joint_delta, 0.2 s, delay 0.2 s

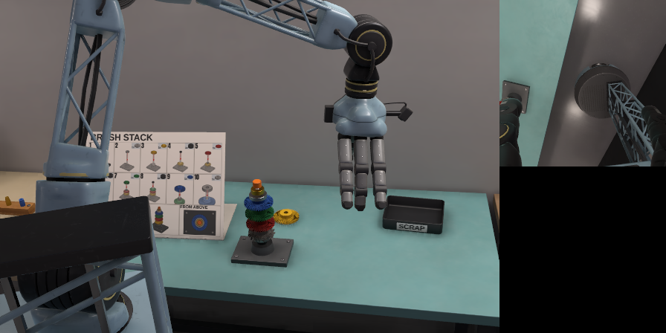R joints 23 28 -66 106 24 70 92, 213 -535 369, -4 11 -99, -99 16 6, 152, tips 0 -93 176, 30 123 159, 0 90 178, -30 123 159. Torso joints 553. Camera -808 -191 975, 88 -12 -47, -18 -98 -8

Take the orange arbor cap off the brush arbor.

R517488564499476489313500t500500500i500502498r500502498
